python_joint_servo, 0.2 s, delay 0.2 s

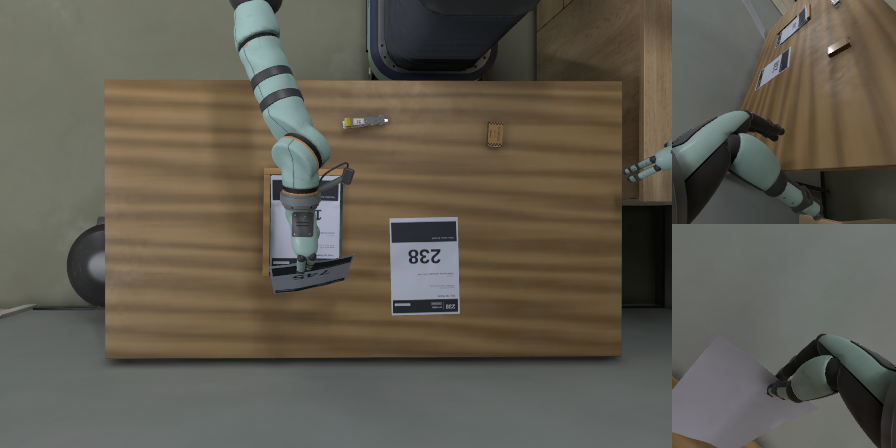R joints 107 81 -76 77 76 -42 52, 738 -374 269, 57 -2 -82, 82 -2 57, 0, tips 13 32 106, 14 43 106, 6 37 60. L joints 59 83 -28 99 129 -82 -2, 541 311 92, 1 0 -100, -58 82 -1, 81, tips 13 11 103, 18 -88 105, 4 -89 105. Torso joints 140. Base. Camera 663 -344 1313, 1 2 -100, 0 100 2
right.servo_j([1.866, 1.411, -1.334, 1.351, 1.323, -0.737, 0.900])
right.gripper.move(0.000)
right.move_thumb(0.013, 0.032, 0.106)
right.move_index(0.014, 0.043, 0.106)
right.move_middle(0.006, 0.037, 0.060)
left.servo_j([1.031, 1.444, -0.485, 1.731, 2.254, -1.432, -0.042])
left.gripper.move(0.081)
left.move_thumb(0.013, 0.011, 0.103)
left.move_index(0.018, -0.088, 0.105)
left.move_middle(0.004, -0.089, 0.105)
torso.move(0.140)
base.move(0.000, 0.000, 0.000)

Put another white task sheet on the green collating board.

right.servo_j([1.868, 1.408, -1.334, 1.352, 1.320, -0.742, 0.905])
right.gripper.move(0.001)
right.move_thumb(0.013, 0.038, 0.104)
right.move_index(0.015, 0.039, 0.105)
left.servo_j([1.028, 1.442, -0.482, 1.726, 2.258, -1.430, -0.048])
left.move_index(0.018, -0.090, 0.104)
base.move(-0.007, 0.004, 0.000)
